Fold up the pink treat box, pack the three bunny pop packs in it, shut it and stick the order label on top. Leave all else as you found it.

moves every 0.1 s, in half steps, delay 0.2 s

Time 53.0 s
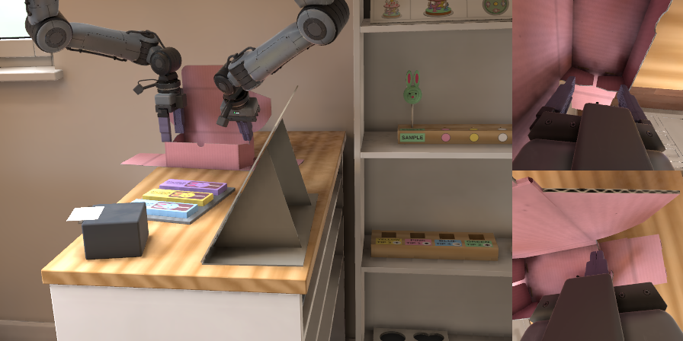C516 R487615733516585550595500468000e534529647 L433615741500600499469499405081e370531699

L499522494501498498500
hold
hold
R503500497500500500540
R504482498497500500540
R523472485482500506540e515498471
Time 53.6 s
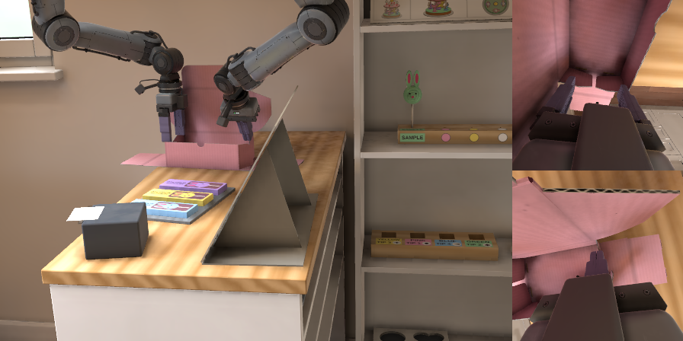C516 R487615733517585550595500468000e534529647 L433615741500600499469499405081e371531700

R548472469468498510540
R572482458466496511540
R583496451467498509537
R591510451471500507500
R593520455477500507500e497500485
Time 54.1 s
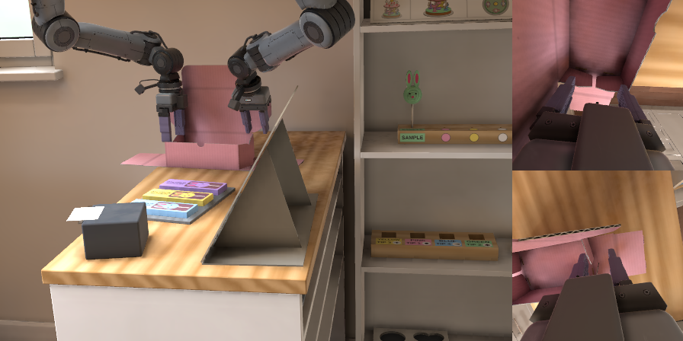C516 R498610727510595531595500470045e534531634 L433615741500600499469499405081e371531700

R594524457478500508500e511494499
R592526459479500506500
R580538465481500505500
R569554471482500503500
R552556480486500504500
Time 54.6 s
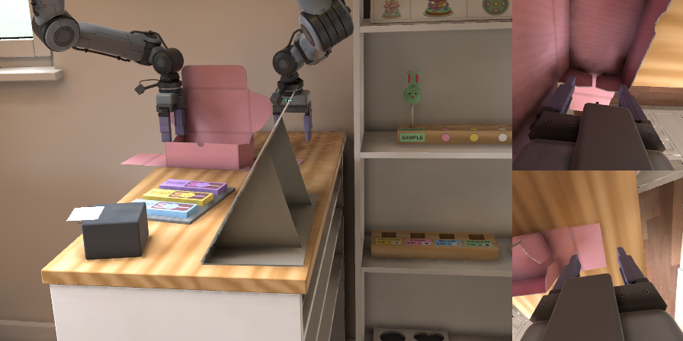C516 R523616715503599510595500470070e536530633 L433615741500600499469499405081e371531700

R536548488490500502500
R519532492
R510516498
R505506497
hold
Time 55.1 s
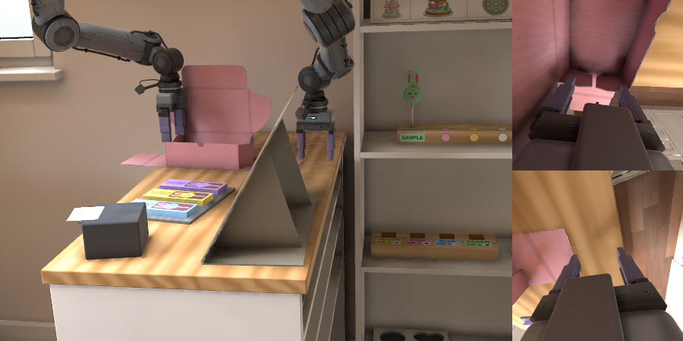C516 R533628711500600500595500470070e536529639 L433615741500600499469499405081e371531700

hold
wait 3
R504500501
hold
hold
hold
